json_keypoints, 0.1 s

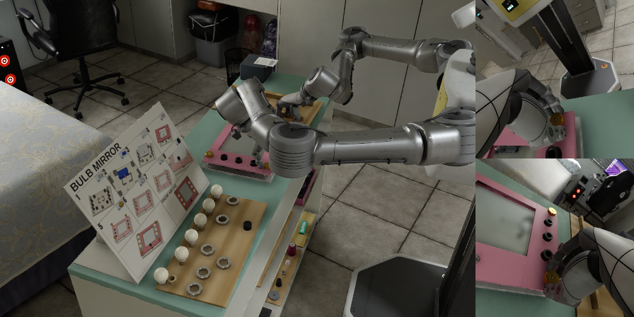R 579 -93 878, 1 0 -100, 95 -32 1, 18, tips 16 33 134, 26 67 135, 6 67 134, -12 47 60. L 574 138 877, 0 0 -100, 90 44 0, 18, tips 16 -32 134, 26 -65 135, 7 -67 135, -11 -47 60. Base. Camera 243 1255 1740, 29 -76 -59, -93 -36 -1
{"right": {"points": [578.0, -93.5, 997.6, 560.9, -87.5, 877.5, 596.6, -99.4, 877.7], "thumb": [15.7, 33.2, 133.7], "index": [26.1, 67.4, 135.0], "middle": [6.1, 66.7, 134.4], "ring": [-11.5, 46.8, 60.2]}, "left": {"points": [574.2, 138.0, 996.6, 591.0, 146.2, 876.6, 557.0, 129.6, 876.7], "thumb": [15.6, -32.3, 133.8], "index": [25.8, -65.2, 135.2], "middle": [6.8, -67.3, 134.9], "ring": [-10.7, -47.1, 60.0]}, "base": [0.0, 0.0, 0.000]}

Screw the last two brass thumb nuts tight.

{"right": {"points": [577.8, -92.9, 998.7, 567.6, -89.5, 878.7, 589.2, -96.7, 878.8], "thumb": [14.9, 48.1, 129.4], "index": [23.9, 59.8, 133.0], "middle": [6.1, 60.4, 131.8], "ring": [-11.6, 46.9, 60.2]}, "left": {"points": [574.5, 137.8, 996.7, 584.5, 142.5, 876.6, 564.1, 132.6, 876.7], "thumb": [14.6, -47.3, 128.7], "index": [23.7, -56.5, 132.3], "middle": [6.4, -60.3, 132.5], "ring": [-10.7, -47.2, 60.0]}, "base": [0.0, -0.1, 0.000]}
